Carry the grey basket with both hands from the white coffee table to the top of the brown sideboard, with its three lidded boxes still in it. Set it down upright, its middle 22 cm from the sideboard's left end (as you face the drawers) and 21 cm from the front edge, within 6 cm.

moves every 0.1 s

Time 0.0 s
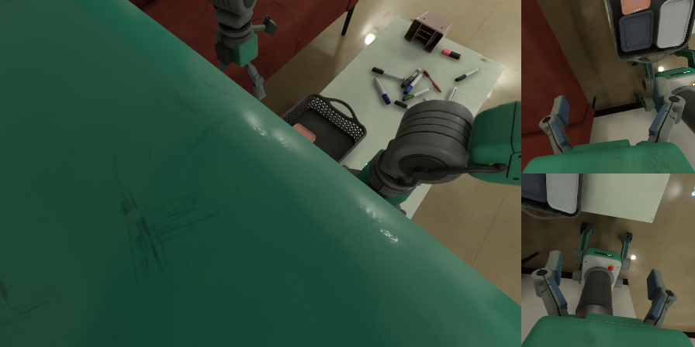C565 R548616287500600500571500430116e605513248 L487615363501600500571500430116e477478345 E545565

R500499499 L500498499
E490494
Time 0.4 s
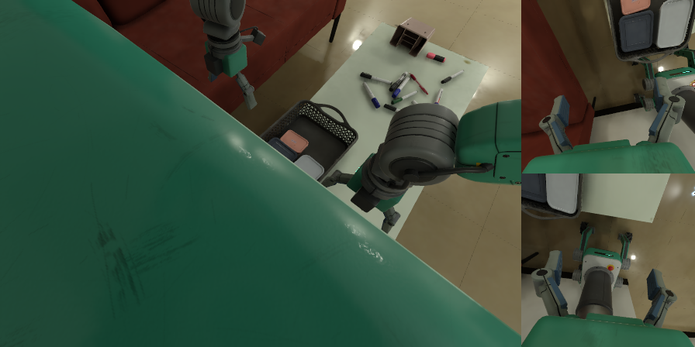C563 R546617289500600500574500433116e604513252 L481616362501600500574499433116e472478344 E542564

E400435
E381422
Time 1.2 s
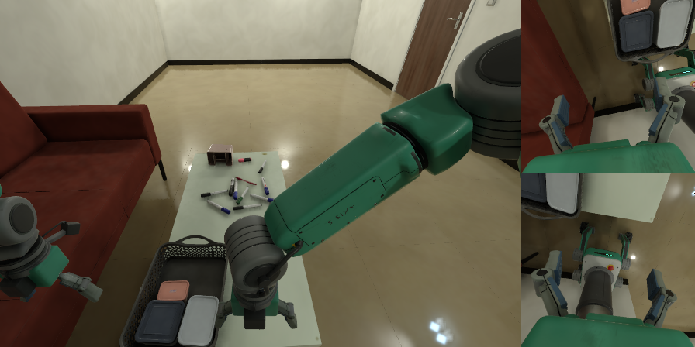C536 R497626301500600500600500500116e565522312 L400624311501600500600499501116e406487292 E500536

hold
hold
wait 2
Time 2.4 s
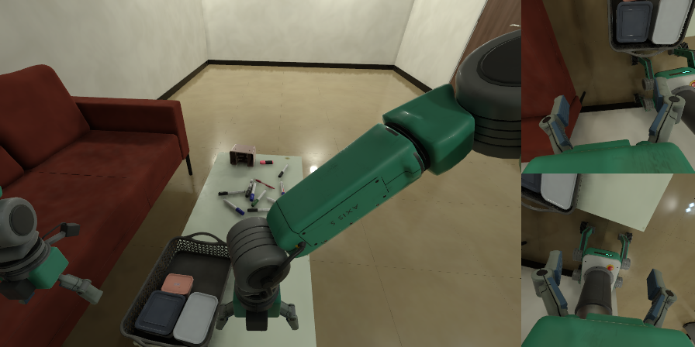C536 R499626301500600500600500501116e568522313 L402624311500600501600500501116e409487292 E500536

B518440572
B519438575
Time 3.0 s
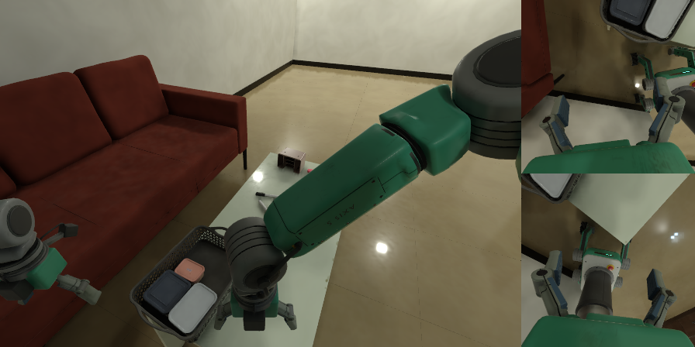C536 R497626301500600500600500501116e565522313 L400624311501600501600499501116e406487291 E500536

B515448562
B513454554
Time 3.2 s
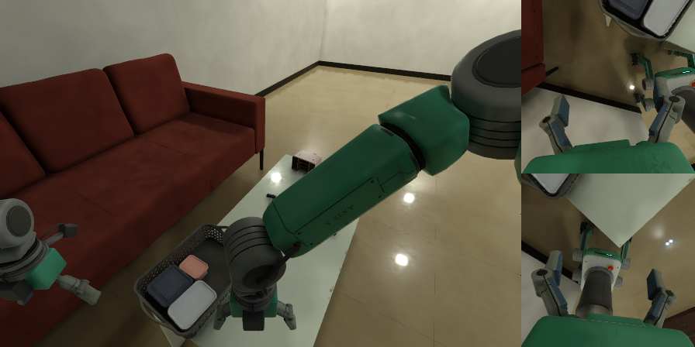C536 R496626301500600500600500501116e564522313 L399624311500600501600500501116e405487291 E500536

B510462546
B508470536
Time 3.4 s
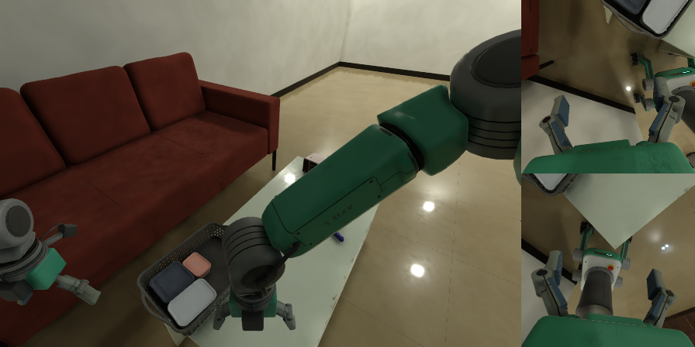C536 R496626301500600500600500501116e563522313 L399624311500600501600500501116e404487291 E500536

B505479525
B503489513
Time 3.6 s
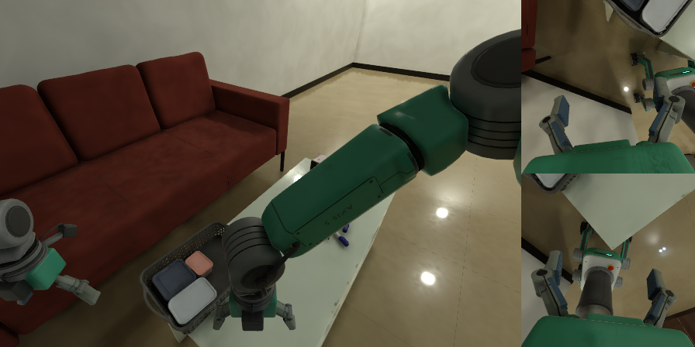C536 R496626300500600500600500501116e563522313 L399624310500600501600500501116e404487291 E500536

B501495506
B499492509
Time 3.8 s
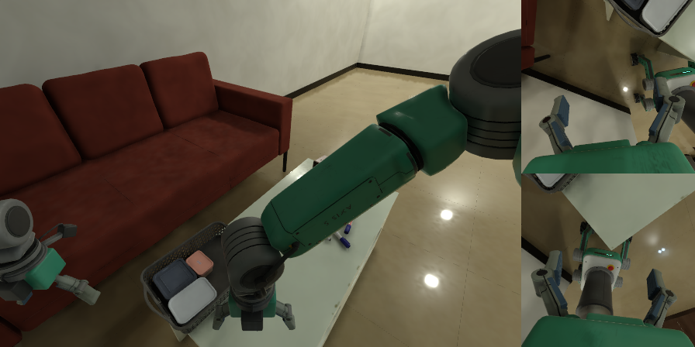C536 R496626300500600500600500501116e563522313 L399624311500600501600500501116e404487291 E500536

B498484520
B498474531
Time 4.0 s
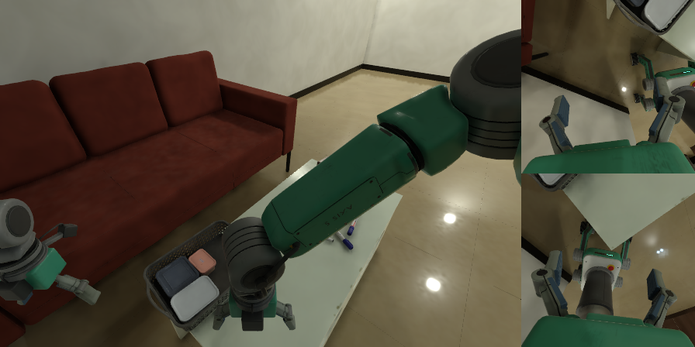C536 R497626300501600500600499501116e566522313 L400625310501600500600499501116e407487290 E500536

B498465541
B498458550
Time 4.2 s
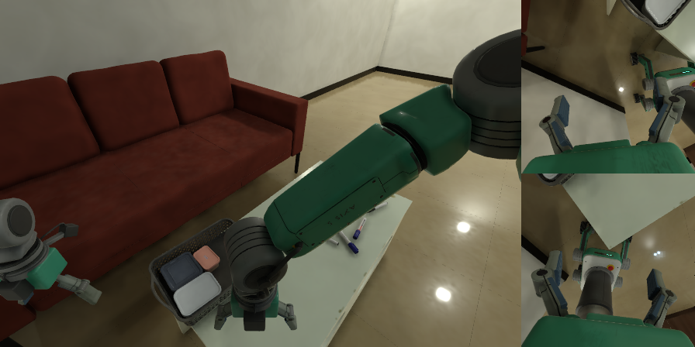C536 R498626300501600500600499501116e568522313 L402625311501600500600499501116e409487291 E500536

B498452558
B497447565
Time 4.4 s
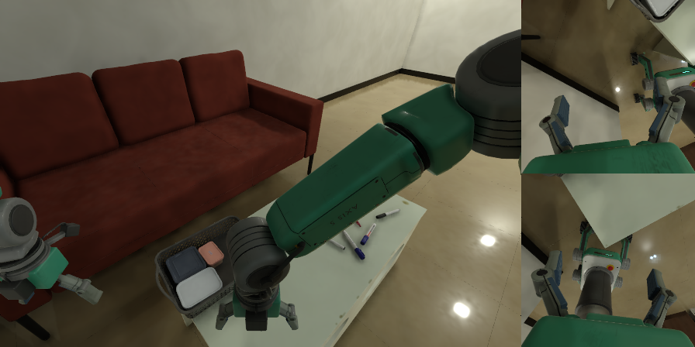C536 R498626301500600500600500501116e568522313 L402624311501600500600499501116e409487291 E500536

B497443571
B498441575
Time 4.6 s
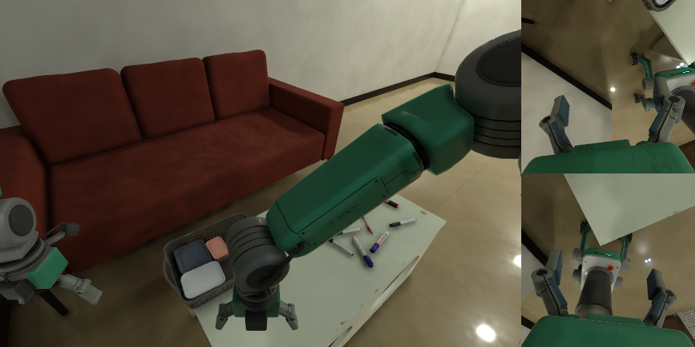C536 R498626301500600500600500501116e568522314 L401624311500600500600500501116e409487288 E500536

B499438578
B499437578
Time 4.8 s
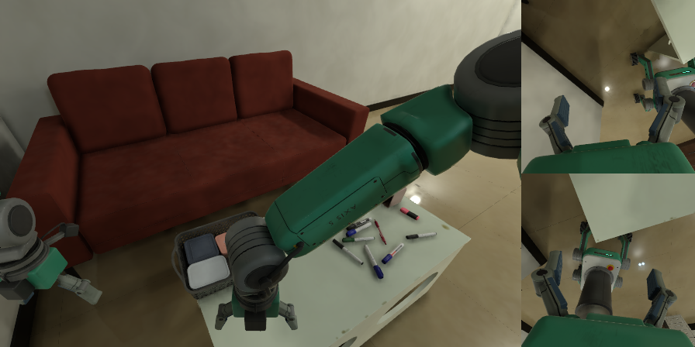C536 R498626301500600500600500501116e567522313 L401624311501600501600499501116e407487291 E500536

B498437578
B498439576
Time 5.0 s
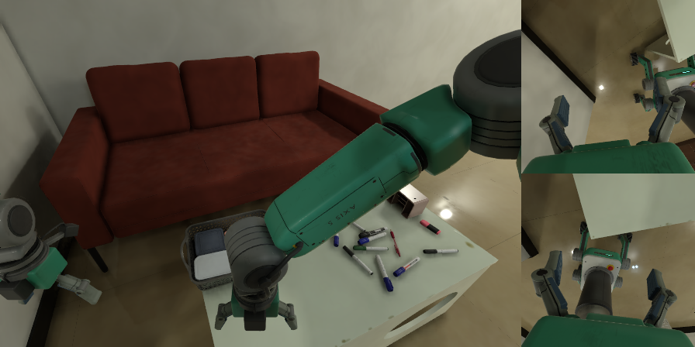C536 R498626301500600500600500501116e566522313 L401624311501600501600499501116e407487291 E500536

B498442572
B498446567
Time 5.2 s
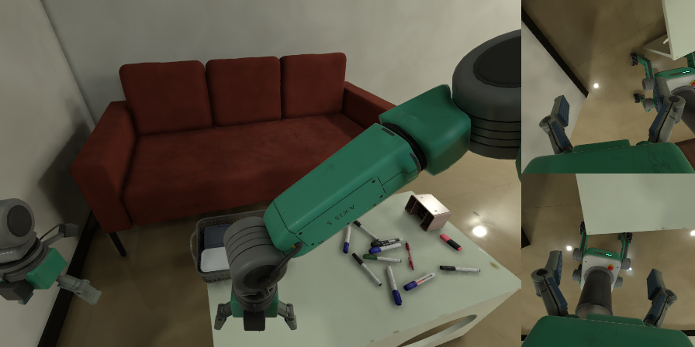C536 R497626301500600500600500501116e566522315 L400624311500600501600500501116e407487289 E500536

B498451560
B498457553
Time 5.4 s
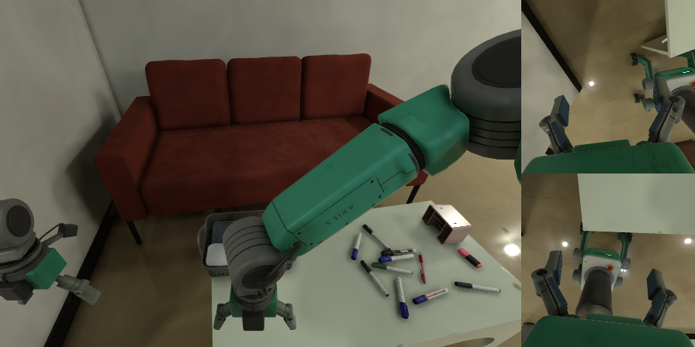C536 R497626301500600500600500501116e565522314 L400624311500600501600500501116e406487289 E500536

B498464545
B498472536
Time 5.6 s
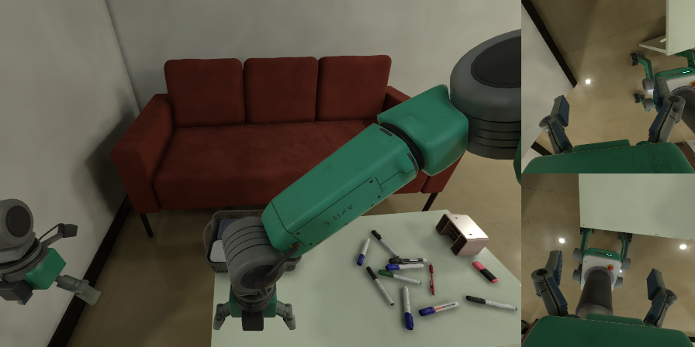C536 R496626301500600500600500501116e564522313 L399624311500600501600500501116e404487291 E500536

B499480525
B499489514
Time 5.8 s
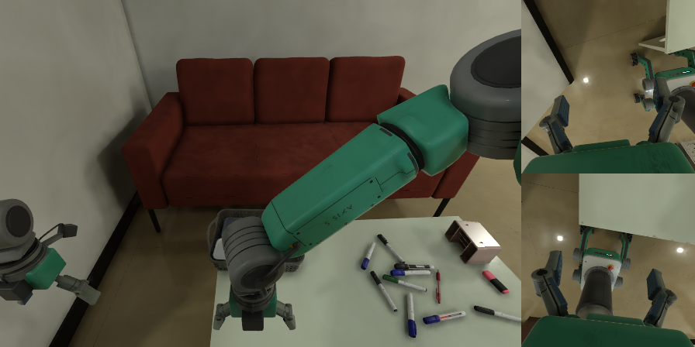C536 R496626301500600500600500501116e563522313 L399624311500600501600500501116e404487291 E500536

hold
hold
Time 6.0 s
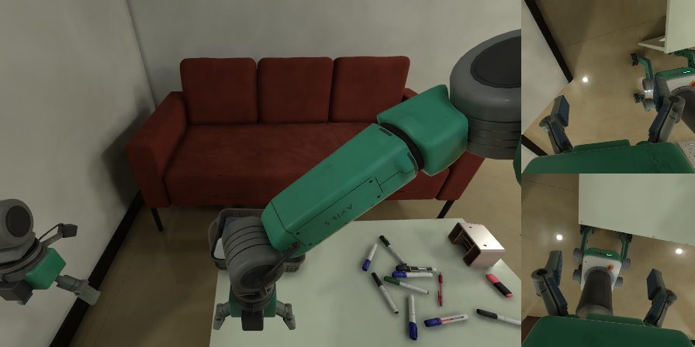C536 R496626301500600500600500501116e563522313 L399624311500600501600500501116e404487291 E500536

hold
hold
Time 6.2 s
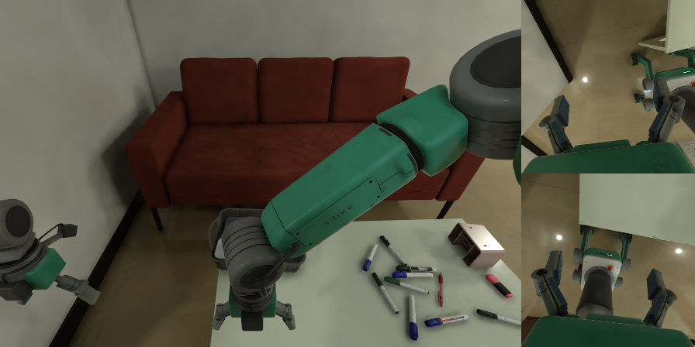C536 R496626300500600500600500501116e564522313 L400624311501600500600499501116e405487291 E500536

hold
hold
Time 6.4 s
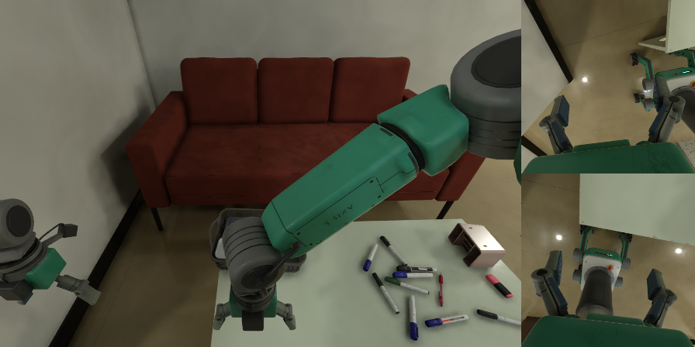C536 R497626301500600500600500501116e565522313 L400625311501600500600499501116e406487291 E500536

R502500499 L502499499 B500500500
R501506499e500508500 L501505499e500508501
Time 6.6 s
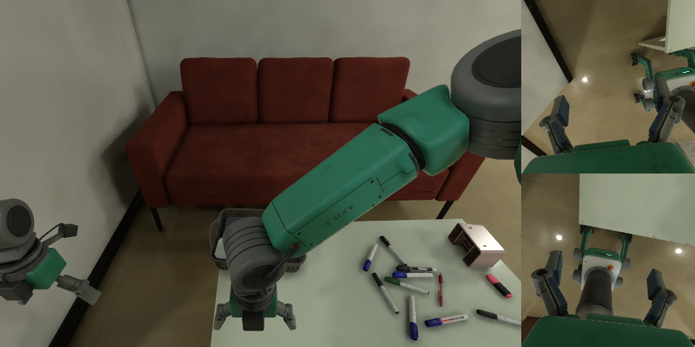C536 R497626301500600500600500501116e565522313 L400625311501600500600499501116e406487291 E500536

R501514499e500517500 L501513499e500517501
R501521499e500523501 L500521499e499524502
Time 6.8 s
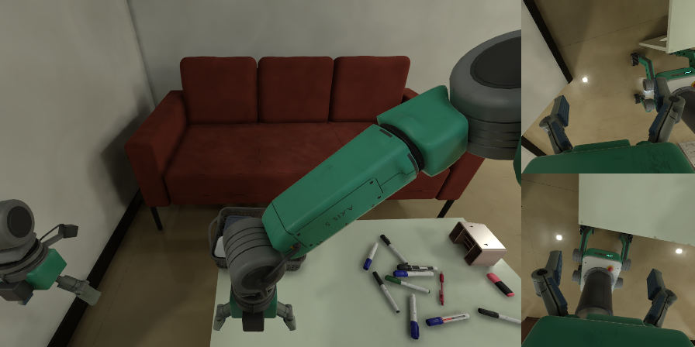C536 R497626301500600500600500501116e565524313 L400625311500600500600500501116e406489292 E500536

R501524499e499526501 L501524500e499527504
R500524499e499525501 L501523500e499526504
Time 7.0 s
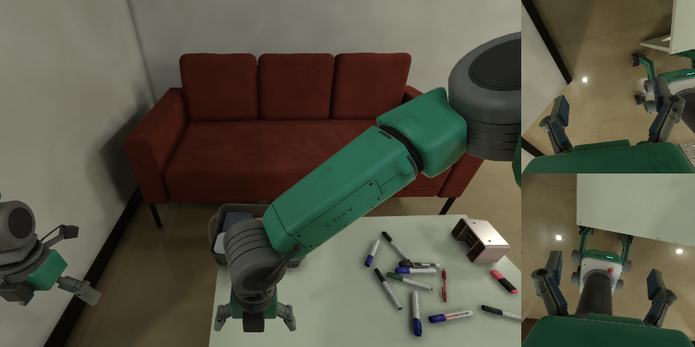C536 R497627301500600500600500501116e565524313 L400625311500600500600500501116e406490292 E500536

R501519500e500522500 L501519499e499522502
R501517500e501520500 L501517499e499520500
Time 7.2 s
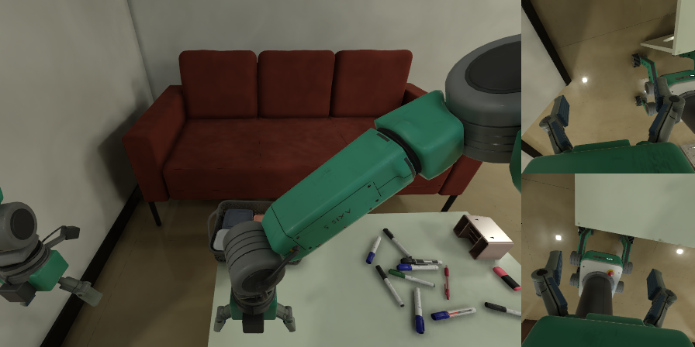C536 R497628301500600500600500501116e564524313 L400626311500600500600500501116e405489292 E500536

R501514499e501519500 L501514499e500519498
R501509499e501514499 L500508499e501513497
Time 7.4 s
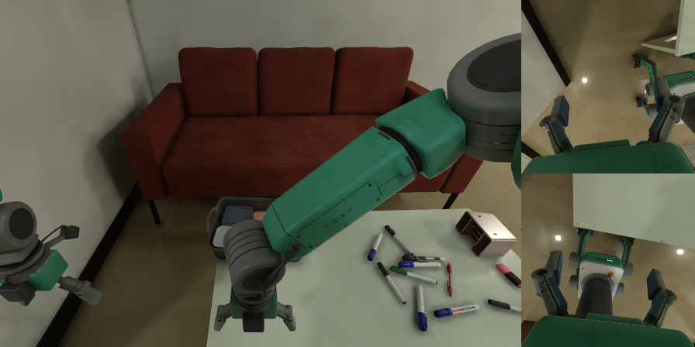C536 R497627301500600500600500501116e565524313 L400626311501600500600499501116e405489292 E500536

R501502499
L501498499
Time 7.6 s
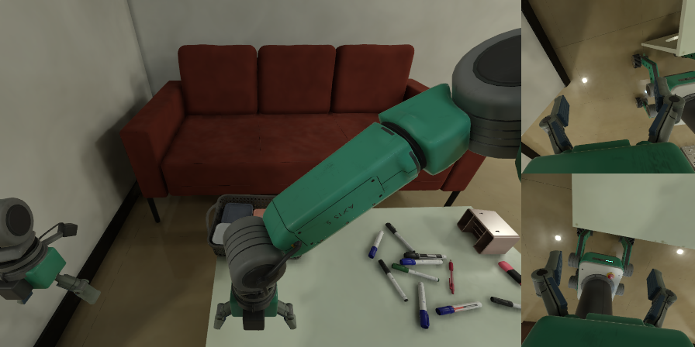C536 R497625301500600500600500501116e565522313 L400624311501600500600499501116e406487291 E500536

hold
hold
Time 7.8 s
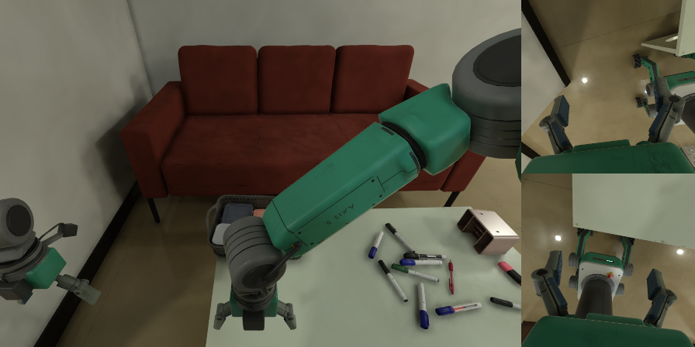C536 R497625301500600500600500501116e565522313 L400624311501600500600499501116e406487291 E500536

hold
R505500509501500500495 L506500509501500500495
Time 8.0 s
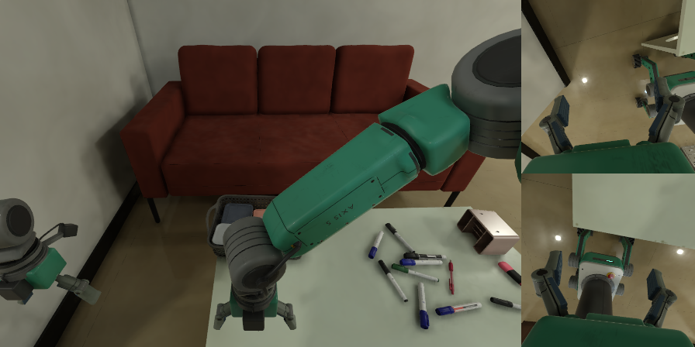C536 R497626301500600500600500501116e565522313 L400624311501600500600499501116e406487291 E500536

R511502521503500500485 L513502519503500500485
R517504533504500500500 L519504530504500500500
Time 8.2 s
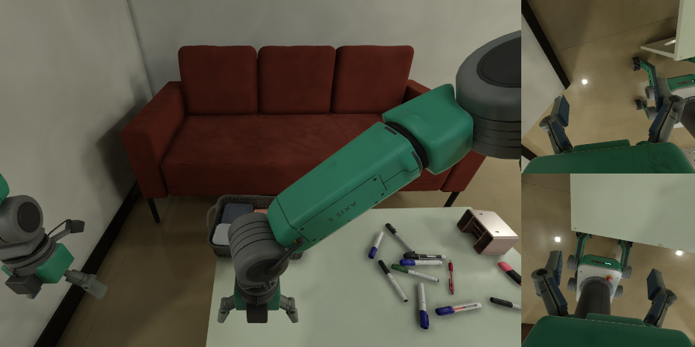C536 R499626305500600502600500501115e567522313 L403625315501600502600499501116e408488293 E500536

R520505540505501500475 L522505537505501500474
R522506545506501500500 L525506541505501500500
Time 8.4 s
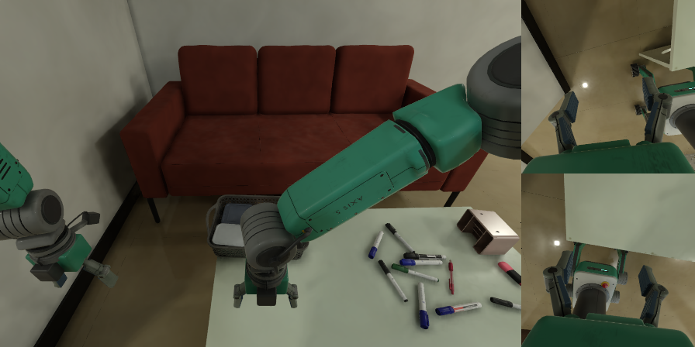C536 R503628314500600505600500500090e571523313 L407626323501600506600499501090e412491296 E500536

R523506547506500500489 L527506542506500500489
R524506547506500500500 L527506543506500500500
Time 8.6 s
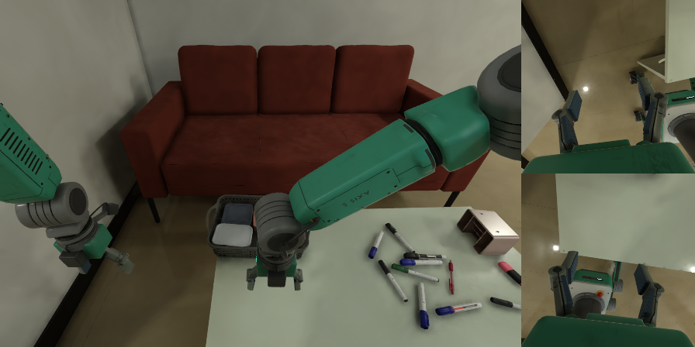C536 R508629324500600509600500500080e575524313 L412628333500600509600500500080e417494299 E500536

R523506547506501500489 L526506544506501500489
R523507547506501500500 L526507543506501500500
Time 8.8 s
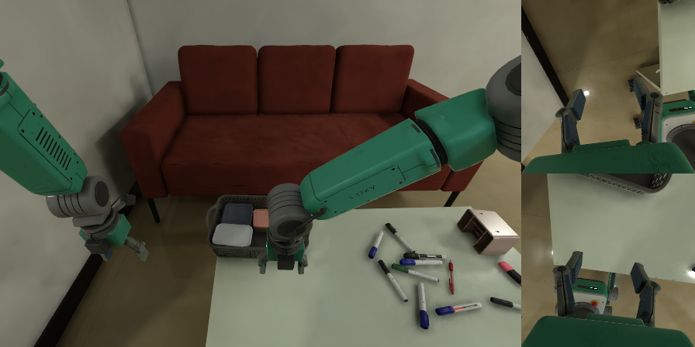C536 R512631332500599512600500500076e578525313 L417629340500599512600500500075e421498302 E500536

R523507547506500500488 L527507543507500500488
R523507546506500500500 L526507543507500500500
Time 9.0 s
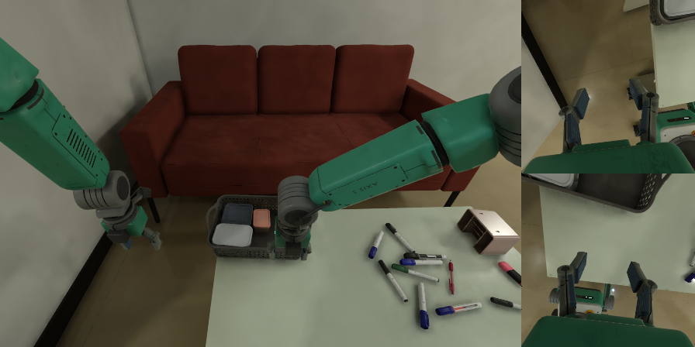C536 R518633346500599517600500499058e581528313 L423632352500598518600500500058e426502304 E500536

R523507547507501500489 L526508543506501500489
R522508546507501500500 L526508542506501500500
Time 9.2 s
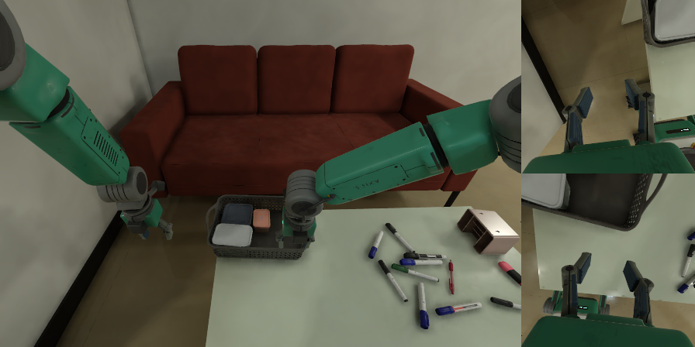C536 R521634354501598520600500499054e583530314 L427633360500598521600500500053e431508307 E500536

R522508546506500500489 L526509543507500500490
R523509546506500500500 L526509543507500500500
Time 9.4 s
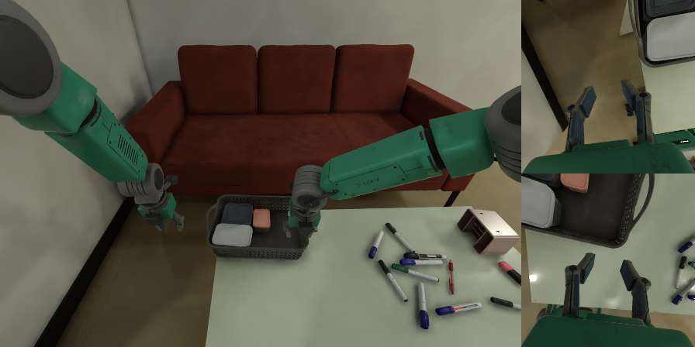C536 R527637367501597526600500499037e584534314 L434636372500596526600500499038e435514309 E500536

R523509547506501500500 L526510542506501500500
R522511546507501500500 L525511542506501500500
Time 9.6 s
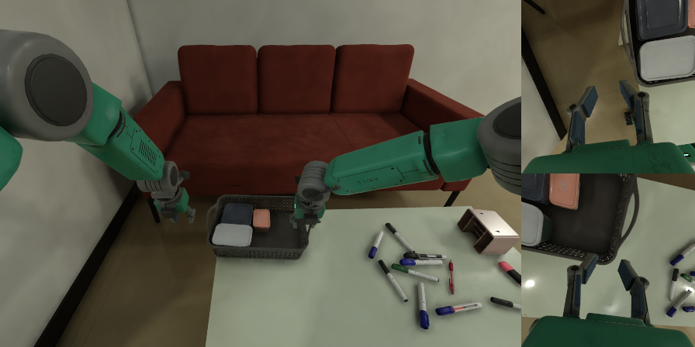C536 R532640377501596530600500498037e584539314 L440639381500595530600500499038e439521310 E500536

R521512544507500500500 L523513541506500500500
R519513540 L521514537505500500500
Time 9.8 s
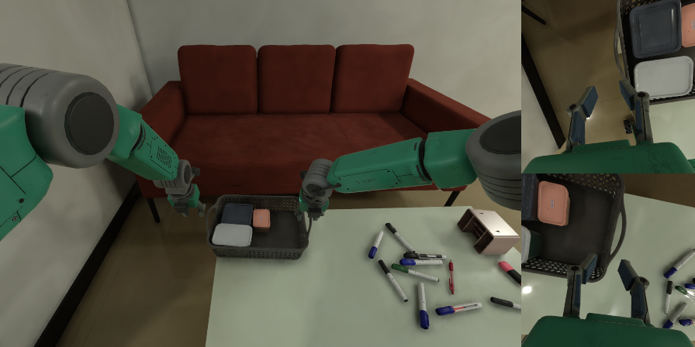C536 R537643387501594534600500498037e583545314 L445642391500594534600500499038e443530312 E500536

R515514534 L519515531
R510513522 L513513520
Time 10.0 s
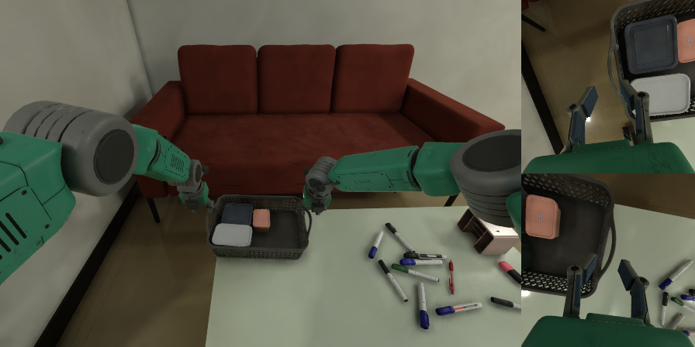C536 R540646395501594535600500498037e580552314 L450646398500594535600500498038e445541312 E500536

R505511512 L506511510
R501505504 L501505504
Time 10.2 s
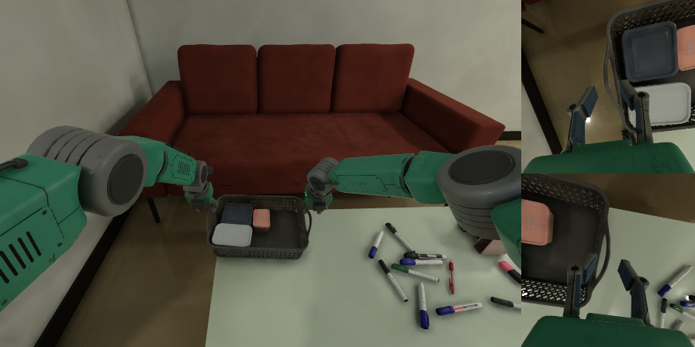C536 R542649398501594535600500498037e578557314 L451649400500593536600500498038e445547312 E500536

hold
hold
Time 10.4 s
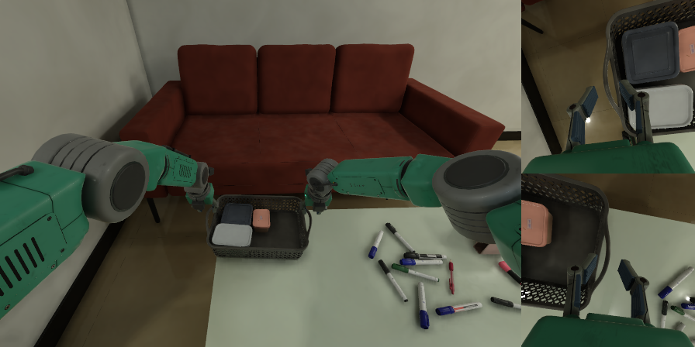C536 R542650399501594535600500498037e577557314 L451649401500593536600500498038e445549312 E500536

R499498498
hold
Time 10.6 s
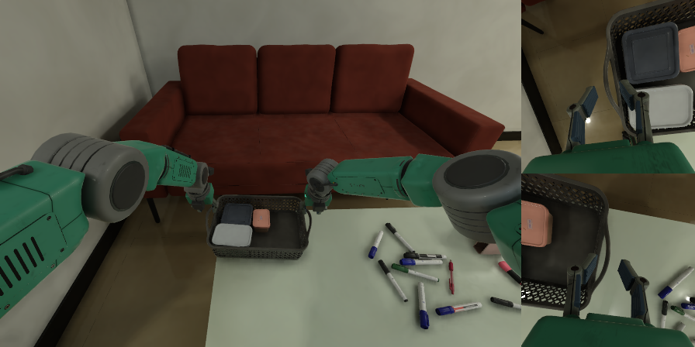C536 R542650399501594535600500498037e577557314 L451649401500593536600501498038e445549312 E500536

hold
R499497498 L499498498
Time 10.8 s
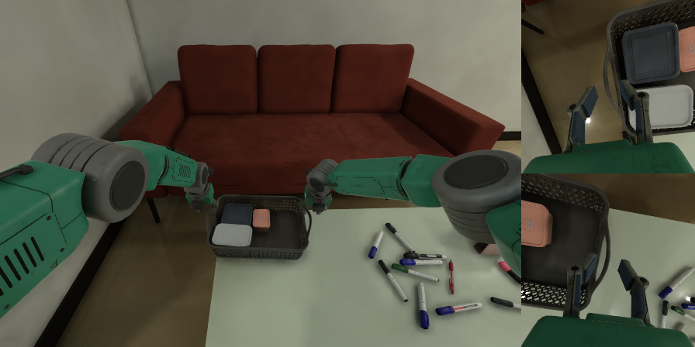C536 R542650399501594535600500498037e577557314 L451649401500593536600501498038e445549312 E500536

R499496497 L498497498
R499496497
